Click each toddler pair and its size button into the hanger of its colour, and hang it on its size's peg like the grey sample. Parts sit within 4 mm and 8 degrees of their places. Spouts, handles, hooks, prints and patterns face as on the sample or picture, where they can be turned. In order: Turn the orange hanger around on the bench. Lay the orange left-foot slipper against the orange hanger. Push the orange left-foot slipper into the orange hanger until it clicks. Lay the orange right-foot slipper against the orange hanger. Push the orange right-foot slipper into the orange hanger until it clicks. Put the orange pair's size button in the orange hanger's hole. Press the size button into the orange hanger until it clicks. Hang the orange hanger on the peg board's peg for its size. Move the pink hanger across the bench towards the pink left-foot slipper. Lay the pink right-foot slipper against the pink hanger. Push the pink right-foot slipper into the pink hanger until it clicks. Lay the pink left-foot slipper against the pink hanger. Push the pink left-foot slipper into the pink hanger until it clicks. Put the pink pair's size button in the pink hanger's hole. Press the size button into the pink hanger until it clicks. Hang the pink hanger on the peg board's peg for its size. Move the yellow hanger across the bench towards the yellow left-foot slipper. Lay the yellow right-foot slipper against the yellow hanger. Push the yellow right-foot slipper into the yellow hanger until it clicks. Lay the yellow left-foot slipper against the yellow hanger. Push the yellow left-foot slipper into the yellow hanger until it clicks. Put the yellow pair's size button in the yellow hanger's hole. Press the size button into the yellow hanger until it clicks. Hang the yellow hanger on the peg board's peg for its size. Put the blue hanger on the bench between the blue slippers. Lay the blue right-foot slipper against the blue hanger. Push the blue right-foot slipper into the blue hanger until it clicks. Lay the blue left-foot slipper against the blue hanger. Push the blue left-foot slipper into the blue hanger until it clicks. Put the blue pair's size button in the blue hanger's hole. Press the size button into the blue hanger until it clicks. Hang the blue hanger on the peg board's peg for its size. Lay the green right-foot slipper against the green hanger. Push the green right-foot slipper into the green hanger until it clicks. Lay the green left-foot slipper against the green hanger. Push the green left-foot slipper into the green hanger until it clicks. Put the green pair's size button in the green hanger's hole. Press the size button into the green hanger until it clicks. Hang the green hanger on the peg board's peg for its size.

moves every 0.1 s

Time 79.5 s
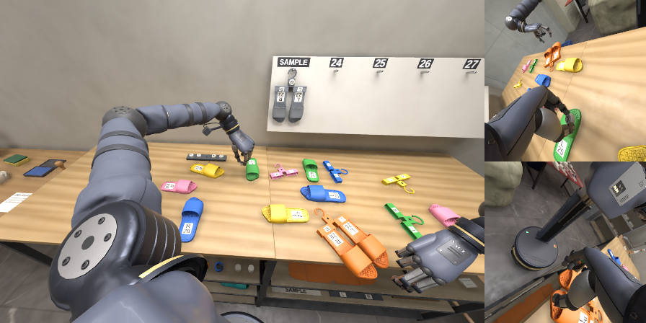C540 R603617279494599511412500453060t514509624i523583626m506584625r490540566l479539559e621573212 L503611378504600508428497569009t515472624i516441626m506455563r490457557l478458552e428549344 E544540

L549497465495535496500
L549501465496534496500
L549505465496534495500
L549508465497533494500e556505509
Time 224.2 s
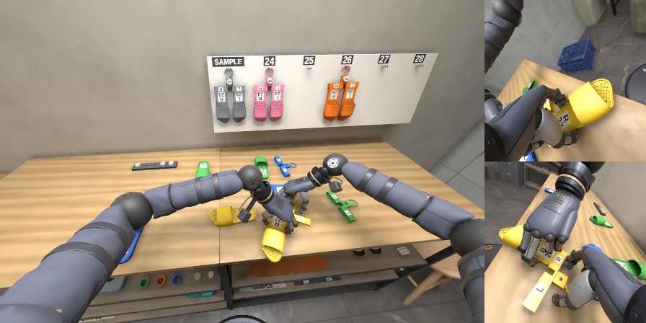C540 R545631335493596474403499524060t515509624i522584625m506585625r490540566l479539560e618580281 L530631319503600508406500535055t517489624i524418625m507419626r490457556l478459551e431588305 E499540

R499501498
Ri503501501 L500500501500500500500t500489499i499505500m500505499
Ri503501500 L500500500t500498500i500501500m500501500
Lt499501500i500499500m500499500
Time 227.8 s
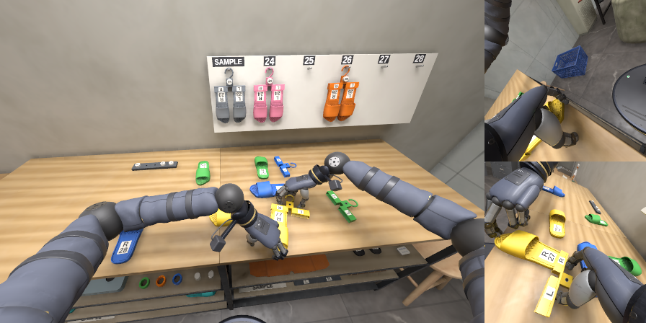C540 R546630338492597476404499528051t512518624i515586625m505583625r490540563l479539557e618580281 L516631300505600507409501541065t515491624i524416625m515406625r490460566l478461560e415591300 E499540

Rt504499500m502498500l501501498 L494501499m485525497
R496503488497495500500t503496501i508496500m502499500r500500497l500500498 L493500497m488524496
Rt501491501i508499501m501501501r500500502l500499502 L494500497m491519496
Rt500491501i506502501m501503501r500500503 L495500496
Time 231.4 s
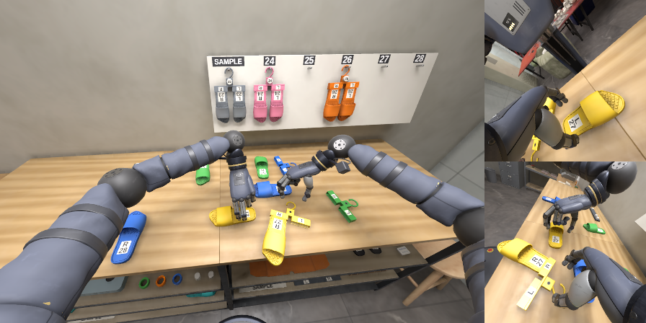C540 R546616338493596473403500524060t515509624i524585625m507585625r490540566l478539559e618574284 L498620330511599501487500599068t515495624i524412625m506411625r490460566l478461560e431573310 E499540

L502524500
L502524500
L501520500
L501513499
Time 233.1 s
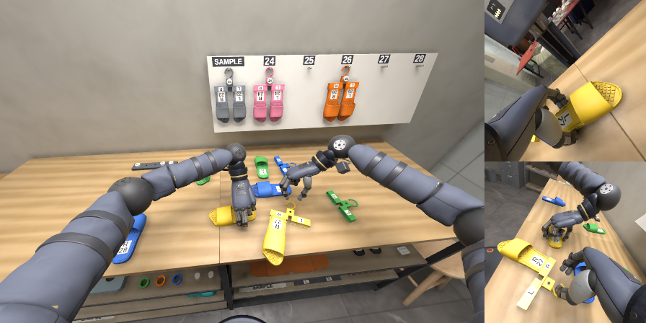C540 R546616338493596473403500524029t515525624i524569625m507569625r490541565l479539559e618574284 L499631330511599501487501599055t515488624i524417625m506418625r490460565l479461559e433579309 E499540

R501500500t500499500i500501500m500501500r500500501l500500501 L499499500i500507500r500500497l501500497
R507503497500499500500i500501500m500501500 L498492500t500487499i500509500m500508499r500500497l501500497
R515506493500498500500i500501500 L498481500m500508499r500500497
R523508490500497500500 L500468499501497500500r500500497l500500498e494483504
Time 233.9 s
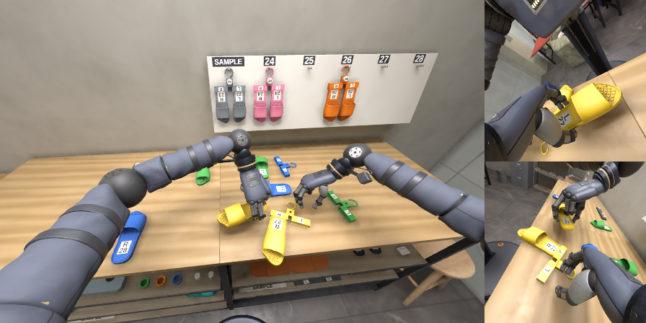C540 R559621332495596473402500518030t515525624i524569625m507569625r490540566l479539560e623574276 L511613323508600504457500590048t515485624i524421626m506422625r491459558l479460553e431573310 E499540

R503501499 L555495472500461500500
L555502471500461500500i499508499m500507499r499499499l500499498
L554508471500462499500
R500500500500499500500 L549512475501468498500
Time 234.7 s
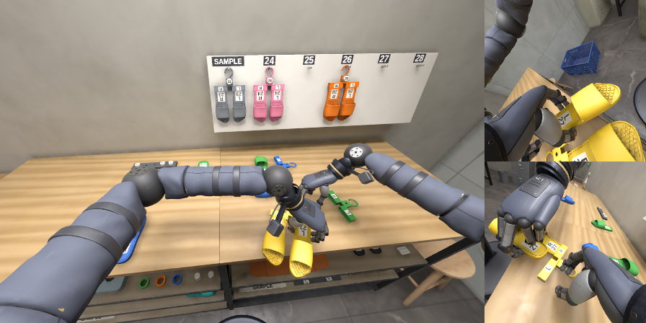C540 R559621332495596473401500517030t515525624i524569625m507569625r490540566l479539560e624574276 L546618305504599510405500533044t515483624i523423625m506424625r490458556l478459551e443572312 E499540

hold
hold
hold
hold
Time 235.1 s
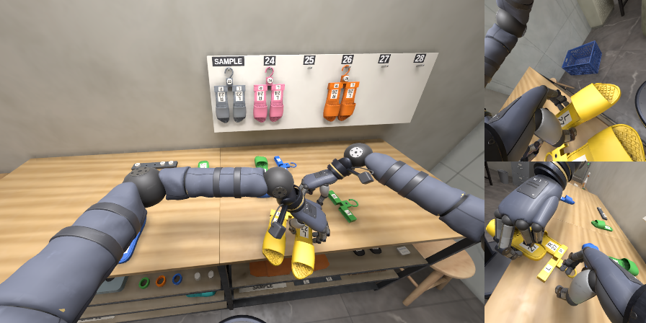C540 R559621332495596473401500517030t515525624i524569625m507569625r490540566l479539560e624574276 L546619305504599510405501532044t515483624i523423625m506424625r490458556l478459551e443573311 E499540

R499507497 L501510500499500500500
R499515495 L501520500498500500500
R499519495 L501525501498501500500
R499519495e500503498 L501523502498501499500
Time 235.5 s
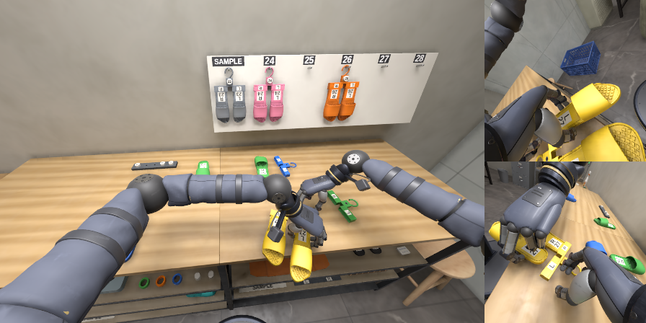C540 R559627331495596473401500517030t515525624i524569625m507569625r490540566l479539560e624576274 L547627306504600507405502533044t515483624i523423625m506424625r490458556l478459551e444577310 E499540

R498515496 L500516503
R499509497 L499508504
R499505498 L500503506
L502500507
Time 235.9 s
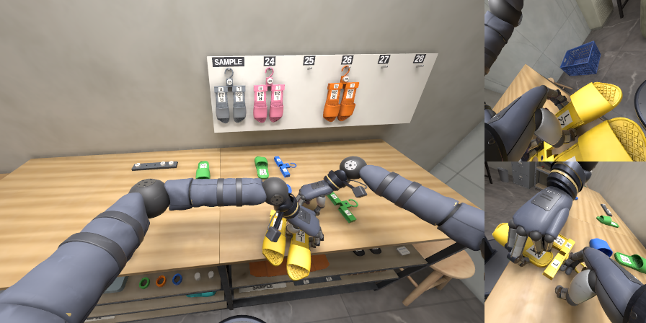C540 R559631330495596473401500517030t515525624i524569625m507569625r490540566l479539560e624577274 L547631307505600506406503533046t515484624i523423625m506424625r490458556l478459551e444581309 E499540

L503500507
L502500507
Rm500500501 L502500507
L502499507
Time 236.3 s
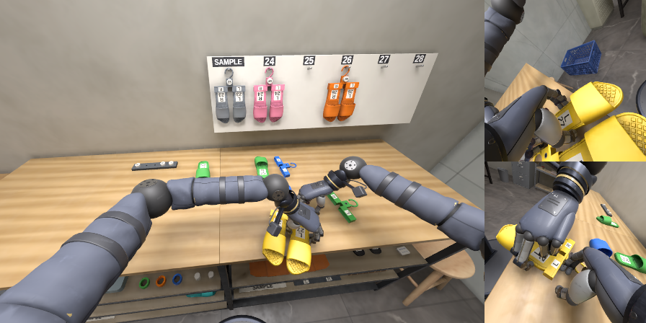C540 R559631330495596473401500517030t515525624i524569625m507569625r490540566l479539560e624577274 L548631311505600506406503533049t515486624i524422625m506423625r490458556l478459551e445581309 E499540

Rm499501501 L502499507
L502500507
hold
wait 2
L500500500t499492499i500504499m500504499
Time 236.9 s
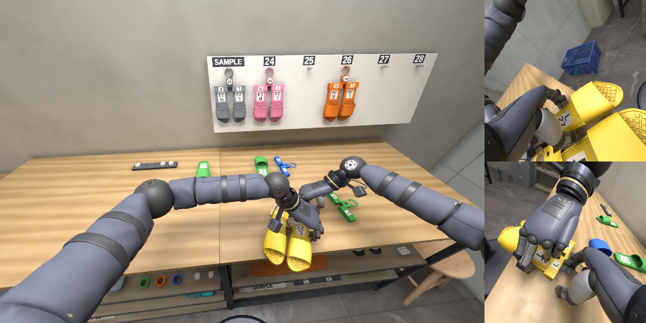C540 R559631330495596473401500517030t515525624i523569625m506569625r490540566l479539560e624577274 L549631313505600506406503533053t516489624i524420625m506421626r490458556l478459551e446581309 E499540

Lt500499500i500501500m500501500
Ri501501500 L501500500t501500500i500499500m500499500
Rm501501501 L500498500t500501500i500498500m500498500
Ri501501501 L500491500t500501500i500497500m500497500
Rm501502501 L500482499t499502500m500497500
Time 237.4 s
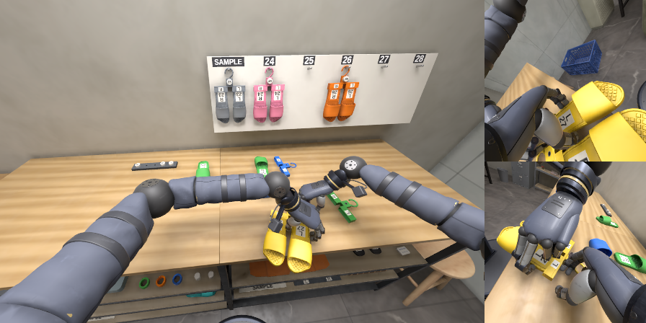C540 R559631330495596473401500517030t515525624i524570625m506569625r490540566l479539560e624577274 L549629313505600506405503533059t516491624i524417625m507418626r490458556l478459551e446580309 E499540

L498473497t499501500m500497500r500501501l500501501
Ri500499499 L494468493t499500500r500503503l501502503e494479506
L485475481t499499500r500501506l500502505e483484504
L476487468501499501500r500501505
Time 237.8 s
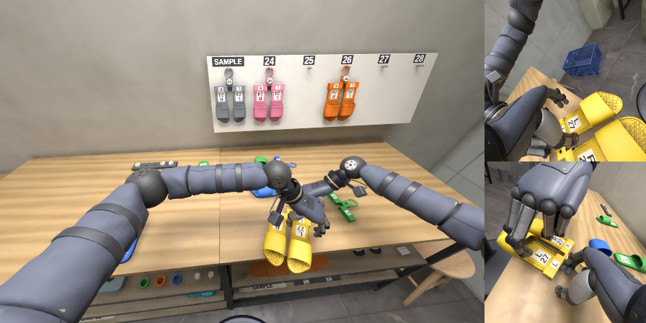C540 R559631330495596473401499517030t515525624i524569625m507569625r490540566l479539560e624577274 L547618310505600507405503533061t516492624i524416625m507415626r490460558l479460553e442573311 E499540

L471495462l500500502
Rm500502500 L470499461501499501500r500500502l500499503
L471502461r500500502
L472506462501500501500r500500502l501500502
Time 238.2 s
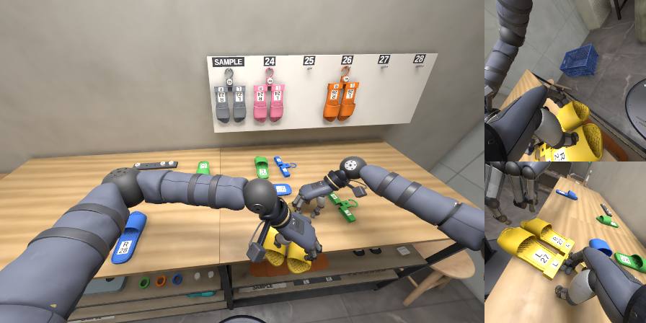C540 R559631330495596473401500517030t515525624i524569625m507569625r490540566l479539560e624577274 L533617292504600509405501531061t515491624i524416625m507415626r490460563l478460558e431573311 E499540

Rm499502501 L478518470r500500502l501500501
L486529480r500500502
L493531490500500500500l500500501
L498525497e498512496
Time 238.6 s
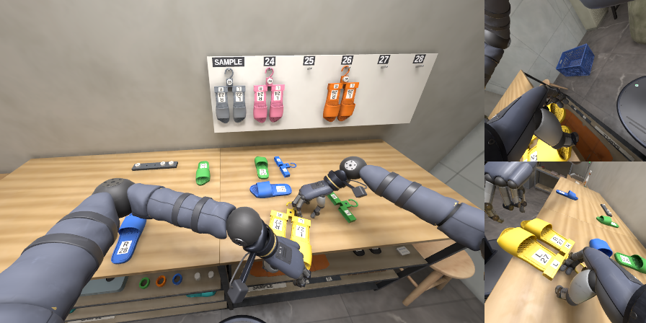C540 R559631330495596473401500517030t515525624i524569625m506569625r490540566l479539560e624577274 L526627282504599510405500531061t515491624i524416625m507415626r490460566l479460559e425580308 E499540

Ri499501501 L501516504l500501501
L503508508
L504503511
L504500513
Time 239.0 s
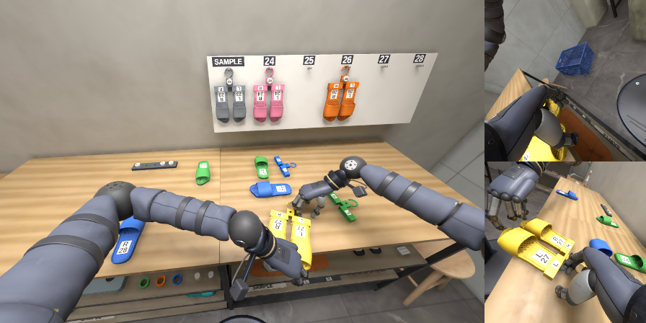C540 R559631330495596473401500517030t515525624i523569626m506570625r490540566l479539560e624577274 L527632285504599510405500531061t515491624i524416625m507415626r490460566l478461560e426581307 E499540

Ri501500499m500501501 L504499515
L505500516m498500499
L505500518m497501499
Ri502503501 L505499520501498500500m495502500
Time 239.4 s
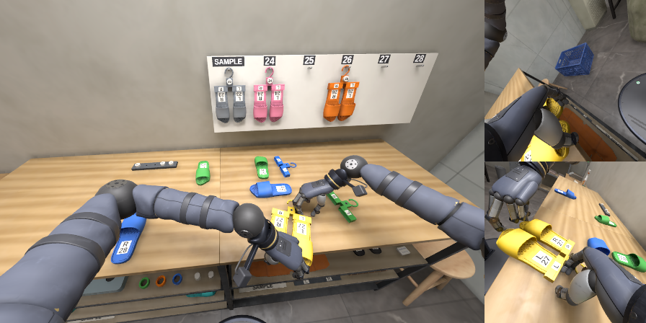C540 R559631331495597474402500518028t515525624i521566624m506569626r490540566l479539560e624577274 L529632289504600509406501533062t515491624i524416625m511413625r490460566l478461560e427580308 E499540

L505499521m493503500
Ri504506502m501502501 L506499523m491504500
Ri505507502m501501500 L506499525m490506500
R496502490497497500500i506509502 L506499527i499500500m489508500
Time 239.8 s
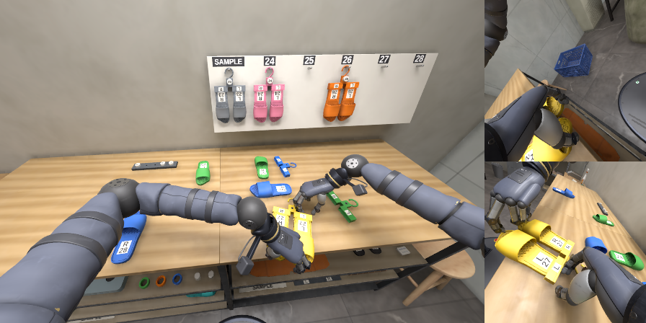C540 R560630333495597476402500519028t515524624i520564624m506570626r490540566l479539560e624577274 L530632292503600507406501535063t516491624i525416625m514411625r490460566l478461560e428579308 E499540

Ri507510503 L505500525m487510500
Ri508511503 L503500521t498499500m486512500
Ri509512503 L500500514m484514499
Ri510513502 L498500508t497499500m484515499
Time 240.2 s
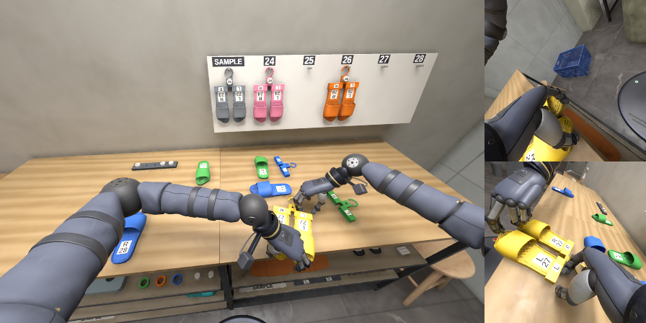C540 R560630333495597476402500520028t515525624i520564624m507570626r490540566l479539560e624577274 L530632293503600507407500537064t515491624i525416626m515409625r490460566l478461560e429579309 E499540

Ri510514502m499499499 L497500503t498499500m483517499
Ri510514502 L497499500m484517498
Ri511514502 L497499498t501499500m486515498
Ri511514502 L496499498t501500500
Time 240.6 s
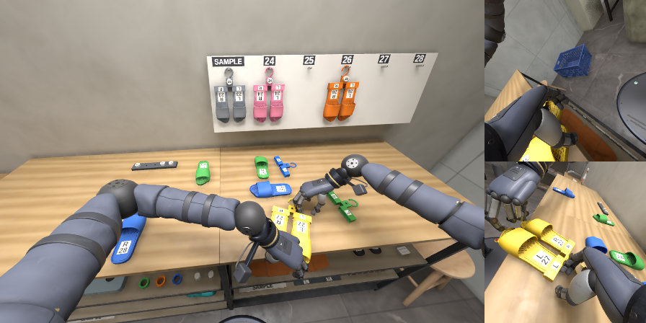C540 R560630332495597475402500519029t515525624i523567625m506569625r490540566l479539560e624577274 L529632288503600508406500535055t513490624i524416625m504424624r490460566l478461560e427580308 E499540

Ri511513501 L497499497t501500500m492503499
Ri510512501m500500501 L497499495t501501500m493498500e498500499
L497499492m494493501e498498500
Ri506509501 L497498492m496490502e498501499
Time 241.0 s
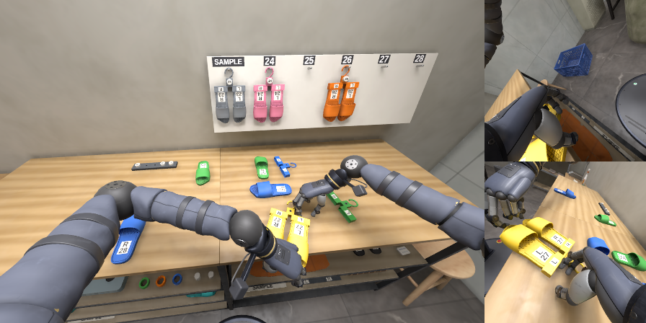C540 R559631331495596474402500518032t515525624i529574626m506569625r490540566l479539560e624577274 L527632283503600509406500533054t515491624i524416625m499428623r490460566l478461560e426580307 E499540

Ri503506500 L498499496m497489502
Ri501504500 Lm499489502
Ri500501500 Lm500491501
Ri499499500m500501500 Lm501493501
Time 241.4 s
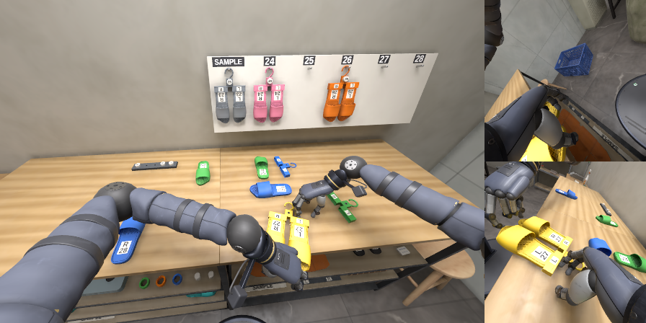C540 R559631330495596473401500517033t515524624i530577626m506568625r490540566l479539560e624577274 L526632282503599509405500532060t515491624i524416625m498416625r490460566l478461560e425581307 E499540

Ri498498500 L500499502m502496500
Ri498497499m501502500 Lm503498500
Ri498497499 Lm503499500
Ri498496499 Lm503500500
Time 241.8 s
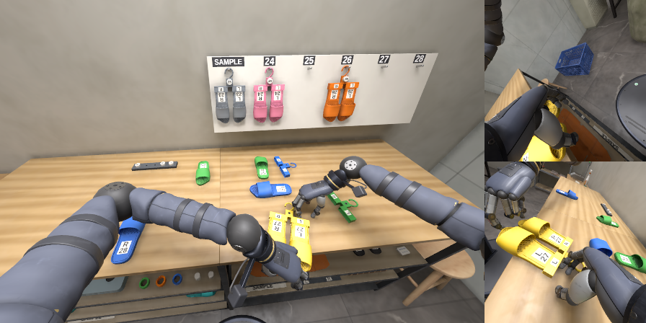C540 R559631330495596473401500517032t515524624i527573626m507569625r490540566l479539560e624577274 L526632282503599510405500531062t515491624i524416625m502412625r490460566l478461560e425581307 E499540

R500499500i497497500m500501501 L500498500m504502500
R500492502 L500491499m503503500
R500482505i498499500 L499482498m502503500
R501470508501501499500i499499500m500499500 L498471498500499500500
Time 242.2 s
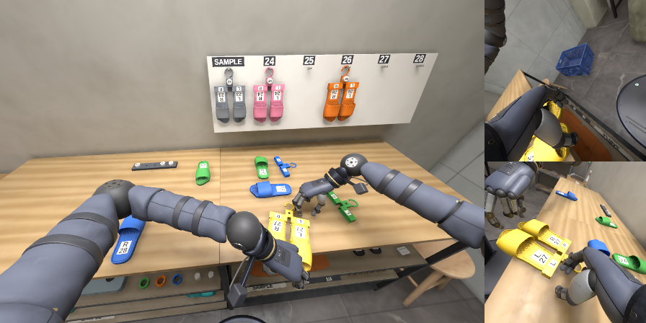C540 R559627330496596473401500517031t515524624i524570625m507570626r490540566l479539560e624576274 L526628282504599510405500531061t515491624i524416625m506415625r490460566l478461560e425579308 E499540

R503464513502504497500 L494464501500497500500
R508468529504511493500 L479468513499492500500
R513478545506517490500e493485516 L463476526498487499500
R515486554509522487500 L454484535497484499500
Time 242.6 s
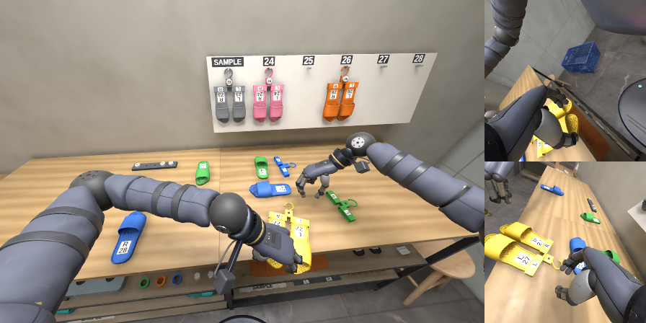C540 R562615343501598479405507531030t515524624i524569625m507569626r490540566l479539560e622570279 L517614288503600509402501520061t515491624i524416625m506415625r490460566l478461560e414571307 E499540

R516493557511525486500 L452488538496481499500
R517499557513525487500 L452489538497480500500
R517504555514524488500 L453489537497479500500e454485470
R515507549512520490500 L453490538497479501500e460486470
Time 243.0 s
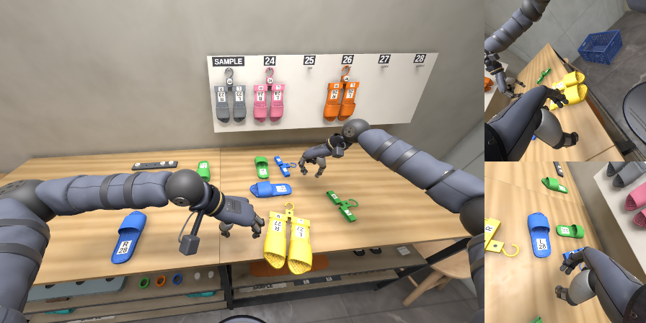C540 R570613368514599493426516565030t515524624i524569625m507569626r490540566l479539560e617568287 L497609304502600505401503490061t515491624i524416625m506415625r490460566l478461560e392566295 E499540

R513508541510515493500 L452490538497479501500
R509508530507510496500 L453490537498480500500
R507506520504506497500 L454490536498482500500
R504503510502503498500 L460490532498485501500
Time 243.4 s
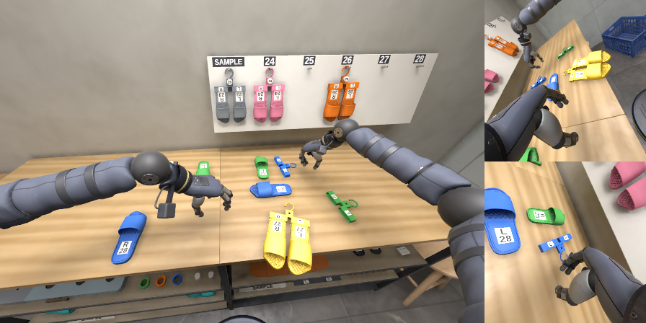C540 R575616382521598499439514578030t515524624i524569625m507569626r490540566l479539560e612568292 L476605320502600501408502461061t515491624i524416625m506415625r490460566l478461560e379563282 E499540

L467492527499489501500
R500501500501500500500 L476494520499493501500
L483497513500496501500
L492498506500498501500
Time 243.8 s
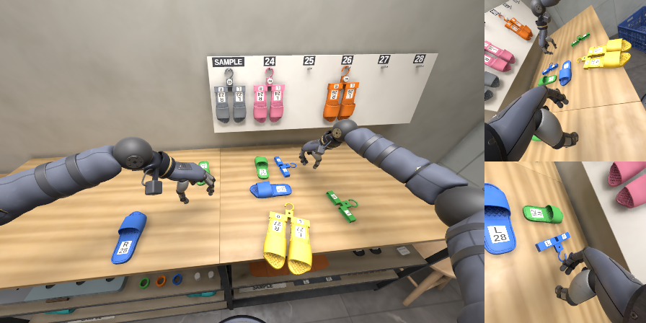C540 R575617383522598500440513579030t515524624i524569625m507569626r490540566l479539560e612568292 L465602329501600500413500450061t515491624i524416625m506415625r490460566l478461560e375561277 E499540

hold
L500500500
hold
hold
Rt500496501i500505501m499496497
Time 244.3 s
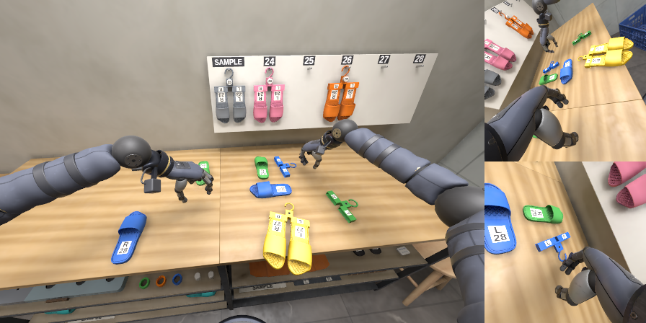C540 R575617383521598500440513579030t515524624i524569625m507569626r490540566l479539560e612568292 L464602330500600500414500449061t515491624i524416625m506415625r490460566l478461560e375561277 E499540

Rt500486502i498516502m498483486
Rt500475501i495527500m499476469
Rt500473499i495529498m500480460
Rt501480498i495519497m501493469
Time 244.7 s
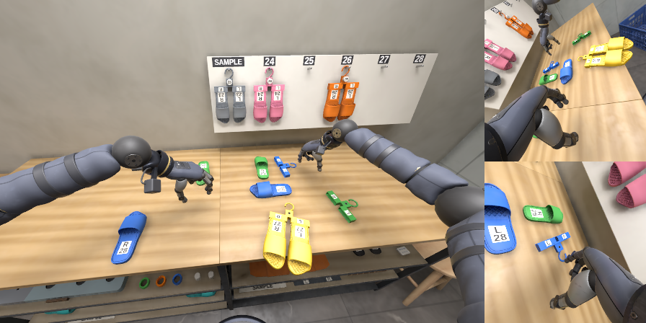C540 R575617383521598500440513579054t515501626i519596626m505545594r490540566l479539560e612568292 L464602330500600500414500449061t515491624i524416625m506415625r490460566l478461560e375561277 E499540

Rt500487497i496509497m501499481
Rt500493498
Rm500499496
hold
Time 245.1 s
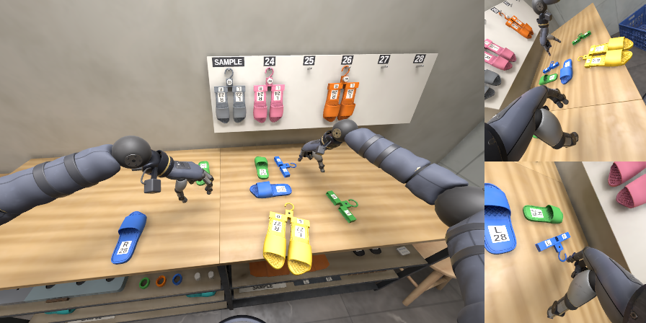C540 R575617383522598500440513579069t515488623i515601625m506543575r490540566l479539560e612568292 L464602330500600500414500449061t515491624i524416625m506415625r490460566l478461560e375561277 E499540

Rm500500499 B500500504
B500500513
B500500525
R498499500 B500500535
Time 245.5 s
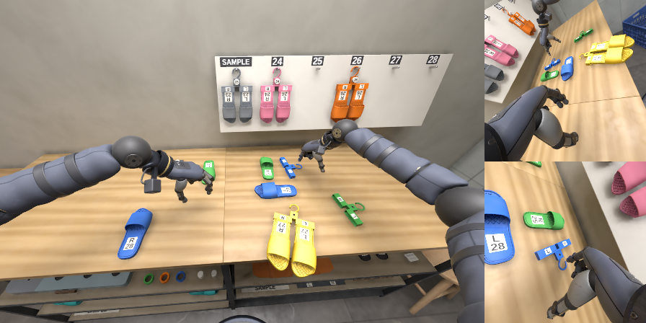C540 R575617383521598500440513579070t515488623i515601625m506544574r490540566l479539560e612568290 L464602330500600500414500449061t515491624i524416625m506415625r490460566l478461560e376561279 E499540

B500500544
R498499501 B500500553
L499500499 B500500561
R499500500 B500500567
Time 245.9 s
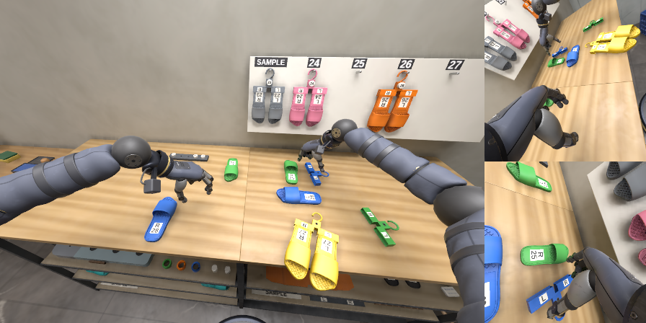C540 R575617383521598500440513579070t515488623i515601625m506544574r490540566l479539560e613568289 L464602330500600500414500449061t515491624i524416625m506415625r490460566l478461560e377561280 E499540

B500500572
B500500576
L499499500500499500500 B500500578
B500500579
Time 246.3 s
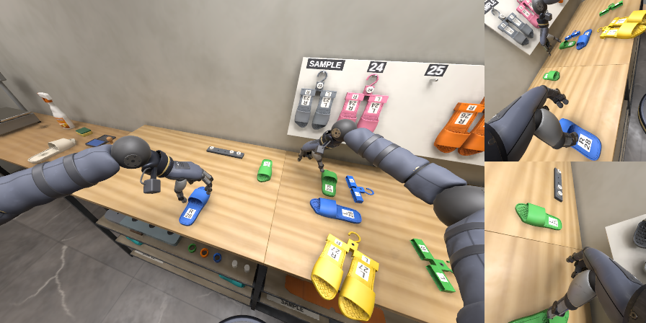C540 R575617383521598500440513579070t515488623i515601625m506544574r490540566l479539560e613568289 L463602330500600500414500449061t515491624i524416625m506415625r490460566l478461560e377561280 E499540

B500500579
L500500499 B500500576
B500500572
B500500567
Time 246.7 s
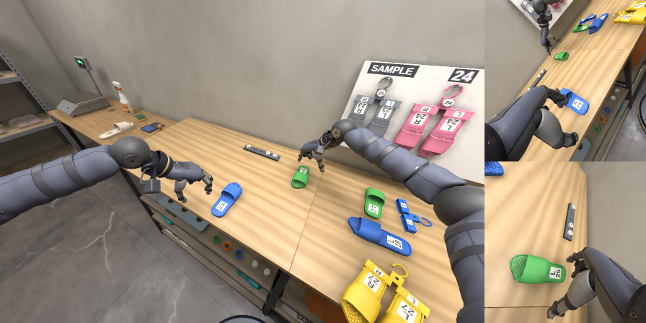C540 R575617383522598500440513579070t515488623i515601625m506544574r490540566l479539560e611568292 L463602329500600500414500448061t515491624i524416625m506415625r490460566l478461560e375561276 E499540

B500500560
L501500500 B500500552
B500500544
B500500535
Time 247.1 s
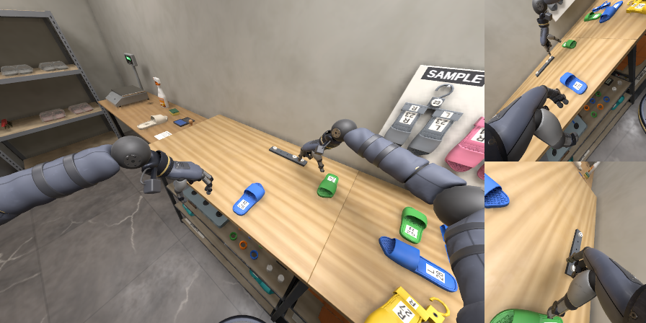C540 R575617383522598500440513579070t515488623i515601625m506544574r490540566l479539560e612568291 L464602330500600500414500448061t515491624i524416625m506415625r490460566l478461560e376561278 E499540

R501500499 B500500524
R502500499 B500500513
R503500499 L502499500500501500500
hold
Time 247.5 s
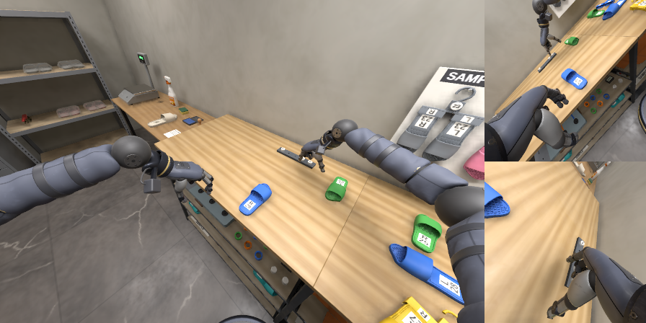C540 R575617383522598500440513579070t515488623i515601625m506544574r490540566l479539560e612568292 L464602330500600500414500449061t515491624i524416625m506415625r490460566l478461560e375561277 E499540

hold
L500500500
hold
hold
hold
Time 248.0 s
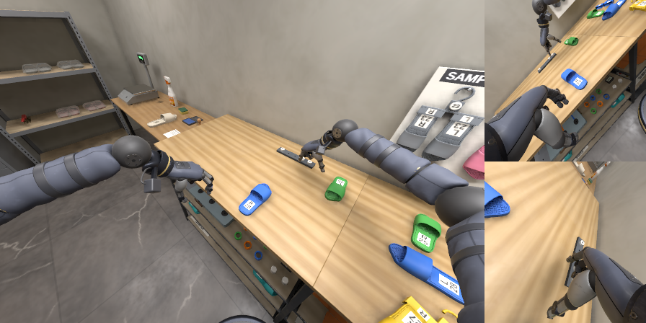C540 R575617383522598500440513579070t515488623i515601625m506544574r490540566l479539560e612568292 L464602330500600500414500449061t515491624i524416625m506415625r490460566l478461560e375561277 E499540

R503501507502502499500t500504501i500499500
R505502515504505498500t500515501i500491500
R508504524506510497500t500516501i500490500
R510505530509514496500t500513500
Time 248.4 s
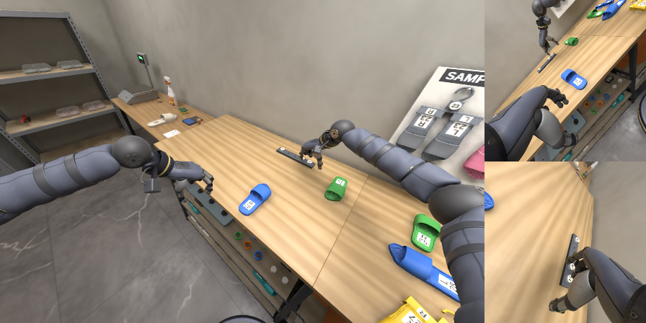C540 R577617387523597503444511582057t515497624i515594626m506544574r490540566l479539560e609569294 L464602330500600500414500449061t515491624i524416625m506415625r490460566l478461560e375561277 E499540

R511506531510514495500t500513500i500491499
R510505529510513496500t500514500i500489500
R508504523508510497500t500513500i500488500
R506503516505506498500t500511500i500488500
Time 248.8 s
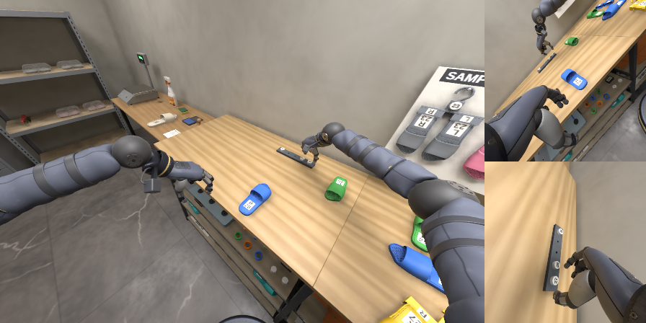C540 R582620401531595511464501593031t515516624i516580626m506544574r490540566l479539560e603570299 L464602330500600500414500449061t515491624i524416625m506415625r490460566l478461560e375561277 E499540

R503501508t500501500i500495500
Rt500502499i500496499m500500499r500500499l500500499
Rt499500500i500497500m500500501r500499500l500500499
Rt500503500i500496500m500500501r500499500l501500500
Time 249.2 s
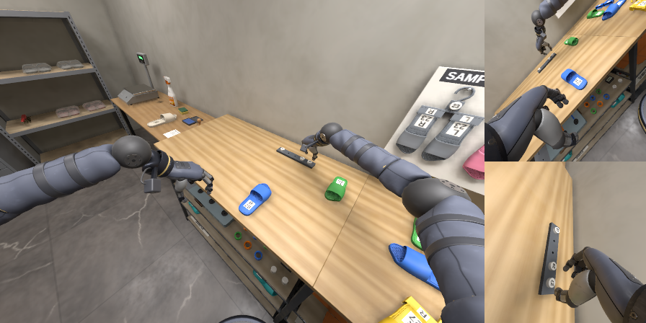C540 R583620403532594512465500594023t515520624i516573625m506544574r490540566l479539559e601571300 L464602330500600500414500449061t515491624i524416625m506415625r490460566l478461560e375561277 E499540

Rt500503500i499497500r500500501l500500501
Rt500502500m500500499r500501500
Rt500506499i500494499m500500498r500501498l500500499
R501504499t501511498i502489498m500500497r500500497l501500497
